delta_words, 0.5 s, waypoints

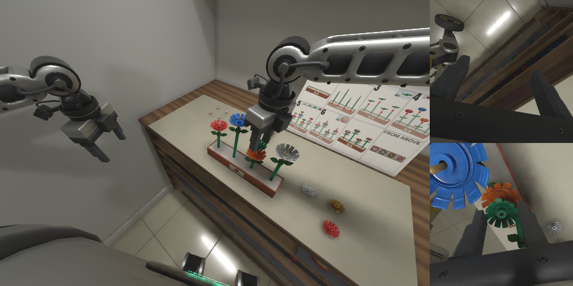R 126 294 271, 0 100 0, 82 0 57, 40. L -307 326 284, 0 100 0, 11 0 99, 78. Base. Camera 468, 0 74 68, 100 0 0

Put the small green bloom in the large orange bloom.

R down 12 tipaway 0 close 5 L right 0 tipright 1 B500500500
